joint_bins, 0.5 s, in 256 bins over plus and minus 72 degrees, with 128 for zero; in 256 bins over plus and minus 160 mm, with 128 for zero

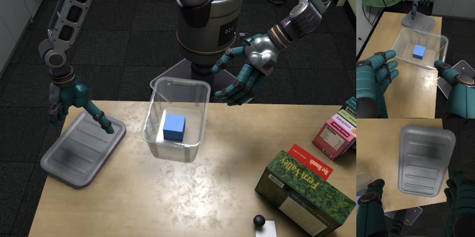R joints 61 29 -29 93 28 39 47, 159 -910 172, 10 -6 -99, -87 -48 -6, 202, tips 0 -120 232, 37 116 235, 0 117 235, -37 117 235. L joints -5 71 52 85 -27 49 21, 498 -453 344, -37 -60 -71, -83 56 -4, 123, tips 0 77 232, 37 -74 234, 0 -74 235, -37 -74 235. Torso joints 133. Camera 947 -1079 1177, -43 38 -82, 68 73 -2

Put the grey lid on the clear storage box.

127 149 122 109 127 135 146 255 128 128 128 128 128 128 128 128 128 128 128 128 143 129 134 133 135 125 122 155 128 128 128 128 128 128 128 128 128 128 128 128 128
